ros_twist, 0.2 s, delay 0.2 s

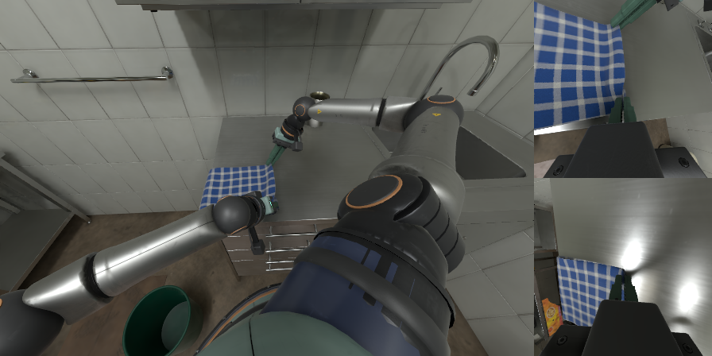R 409 -430 939, 30 30 -91, -63 -65 -42, 4. L 277 -291 944, 11 -67 -74, -63 -62 47, 3. Head -48 48. Camera 92 -59 1397, 45 -50 -74, -74 -67 0

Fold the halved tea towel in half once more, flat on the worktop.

right_twist: {linear: {x: -0.003, y: -0.003, z: 0.000}, angular: {x: 0.00, y: 0.00, z: 0.00}}
right_gripper: {position: 0.006}
left_twist: {linear: {x: -0.005, y: -0.005, z: 0.000}, angular: {x: 0.00, y: 0.00, z: 0.00}}
left_gripper: {position: 0.000}
head: {pan: 0.00, tilt: 0.00}
